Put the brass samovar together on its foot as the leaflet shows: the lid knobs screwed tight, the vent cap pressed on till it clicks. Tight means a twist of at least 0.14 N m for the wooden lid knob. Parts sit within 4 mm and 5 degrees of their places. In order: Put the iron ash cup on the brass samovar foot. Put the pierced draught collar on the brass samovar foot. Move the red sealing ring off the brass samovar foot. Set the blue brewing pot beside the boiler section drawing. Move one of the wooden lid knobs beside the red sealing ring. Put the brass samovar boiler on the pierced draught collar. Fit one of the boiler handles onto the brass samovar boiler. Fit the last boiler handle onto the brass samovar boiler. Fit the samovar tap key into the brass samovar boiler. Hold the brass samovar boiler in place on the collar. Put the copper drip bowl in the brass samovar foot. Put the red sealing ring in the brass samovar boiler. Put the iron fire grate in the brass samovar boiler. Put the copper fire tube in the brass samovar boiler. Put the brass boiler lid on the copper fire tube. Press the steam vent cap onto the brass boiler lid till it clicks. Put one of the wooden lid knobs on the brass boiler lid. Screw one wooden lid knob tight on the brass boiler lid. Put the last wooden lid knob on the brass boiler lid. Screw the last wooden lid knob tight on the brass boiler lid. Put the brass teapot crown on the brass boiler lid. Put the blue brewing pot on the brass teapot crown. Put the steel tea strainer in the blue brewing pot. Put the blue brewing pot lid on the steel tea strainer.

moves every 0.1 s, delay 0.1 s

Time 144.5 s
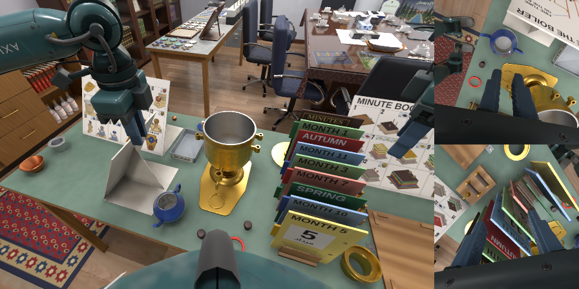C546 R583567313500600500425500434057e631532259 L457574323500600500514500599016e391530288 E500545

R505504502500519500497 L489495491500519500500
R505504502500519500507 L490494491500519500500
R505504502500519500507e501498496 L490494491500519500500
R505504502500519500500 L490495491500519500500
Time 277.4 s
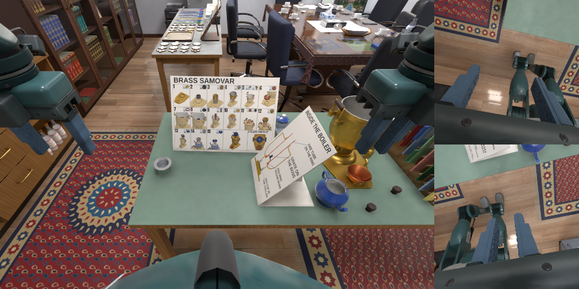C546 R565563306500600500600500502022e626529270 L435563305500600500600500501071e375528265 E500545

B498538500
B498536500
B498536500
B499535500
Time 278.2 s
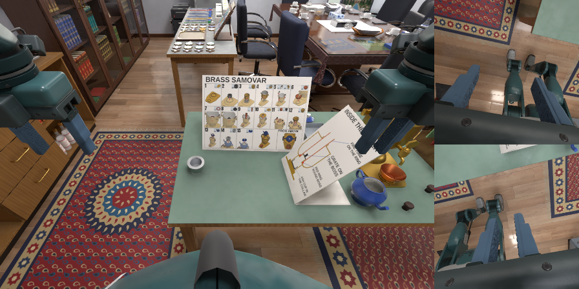C546 R565563306500600500600500502022e626529270 L435563305500600500600500501071e375528265 E500545

B499530500
B499529500
B499528500
B499526500
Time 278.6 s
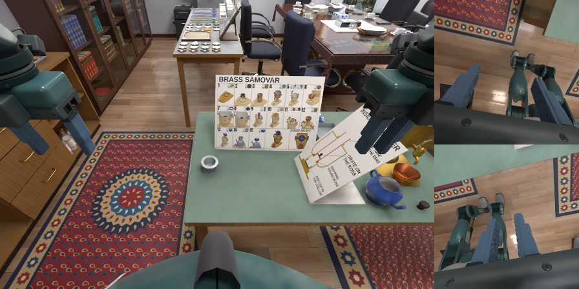C546 R565563306500600500600500502022e628529270 L435563305500600500600500501071e376528265 E500545

B499525500
B499524500
B499523500
B499521500
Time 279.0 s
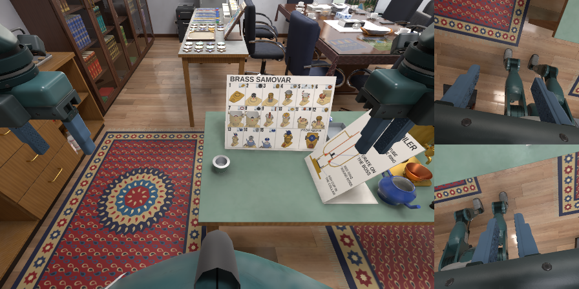C546 R565563306500600500600500502022e627529270 L435563305500600500600500501071e376528265 E500545

B499520500
B499518500
B499517500
B499515500
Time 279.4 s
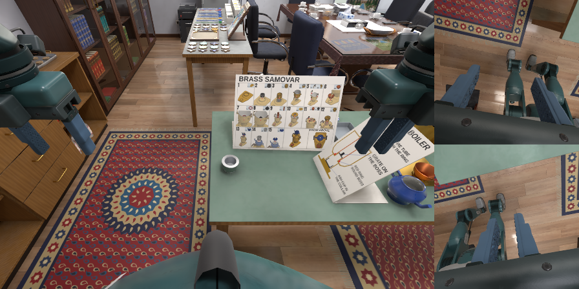C546 R565563306500600500600500502022e627529270 L435563305500600500600500501071e376528265 E500545

B499514500
B499512500
B500511500
B500509500
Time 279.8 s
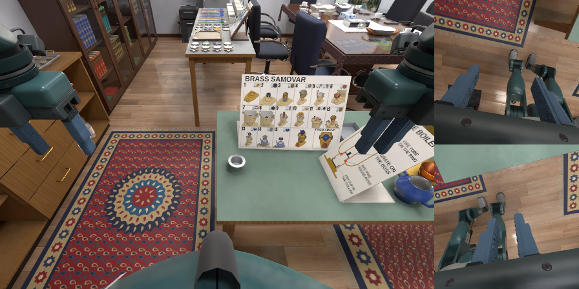C546 R565563306500600500600500502022e626529270 L435563305500600500600500501071e375528265 E500545

B500508500
B500506500
B500504500
B500503500
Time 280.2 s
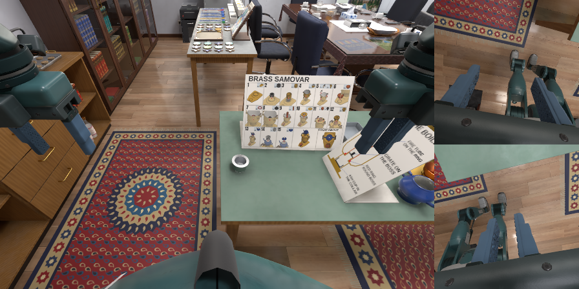C546 R565563306500600500600500502022e627529270 L435563305500600500600500501071e375528265 E500545

hold
B500501499
B500503496
B500506492
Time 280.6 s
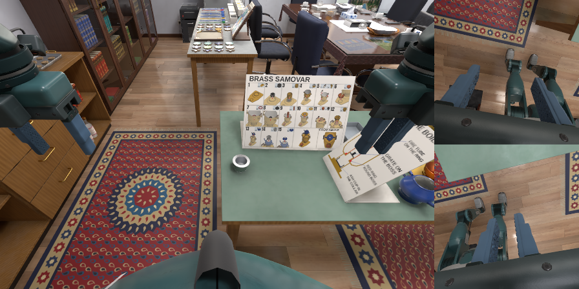C546 R565563306500600500600500502022e626529270 L435563305500600500600500501071e375528265 E500545

B500508488
B500510484
B500513481
B500515477
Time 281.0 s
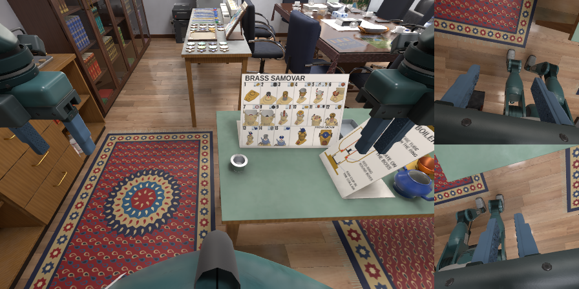C546 R565563306500600500600500502022e626529270 L435563305500600500600500501071e375528265 E500545

B500517474
B500519471
B501522468
B501524464
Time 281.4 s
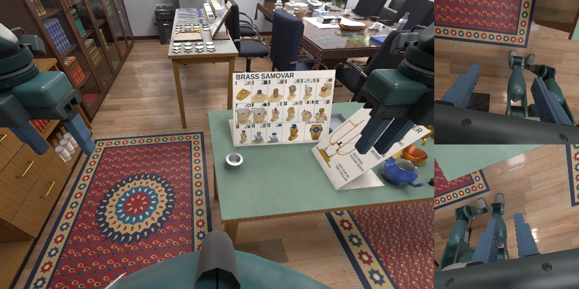C546 R565563306500600500600500502022e626529270 L435563305500600500600500501071e375528266 E500545

B501525461
B501527458
B501529456
B501531454
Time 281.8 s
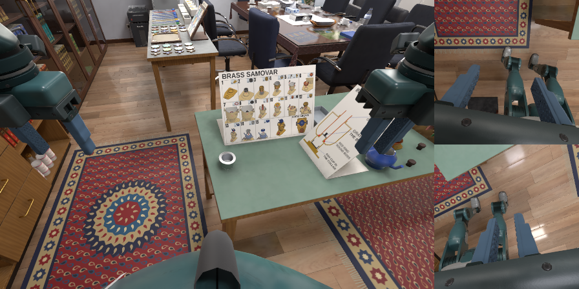C546 R565563306500600500600500502022e627529272 L435563305500600500600500501071e376528263 E500545

B501532452
B502534449
B502535447
B502536445
